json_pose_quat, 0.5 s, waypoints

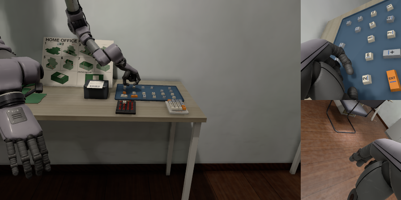R 611 -158 93, 0 0 -100, 100 0 0, 96, tips 15 -12 123, 26 105 124, 5 106 125, -16 106 122, -40 102 103. L 219 499 49, 1 -1 -100, -12 -99 0, 12, tips 15 -28 108, 23 -65 110, 5 -44 74, -11 -40 66, -27 -37 60. Base. Camera 1139 -298 460, -64 67 -38, 70 71 6
{"right": {"position": [0.611, -0.158, 0.093], "rotation": [0.000, 0.707, 0.707, 0.000], "gripper": 0.096, "thumb": [0.015, -0.012, 0.123], "index": [0.026, 0.105, 0.124], "middle": [0.005, 0.106, 0.125], "ring": [-0.016, 0.106, 0.122], "little": [-0.040, 0.102, 0.103]}, "left": {"position": [0.219, 0.499, 0.049], "rotation": [0.003, 0.998, -0.059, 0.005], "gripper": 0.012, "thumb": [0.015, -0.028, 0.108], "index": [0.023, -0.065, 0.110], "middle": [0.005, -0.044, 0.074], "ring": [-0.011, -0.040, 0.066], "little": [-0.027, -0.037, 0.060]}, "base": [0.000, 0.000, 0.000]}

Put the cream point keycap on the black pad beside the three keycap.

{"right": {"position": [0.611, -0.158, 0.094]}, "left": {"position": [0.176, 0.552, 0.046], "rotation": [-0.002, 0.955, 0.297, 0.001], "gripper": 0.011, "index": [0.022, -0.064, 0.110]}}
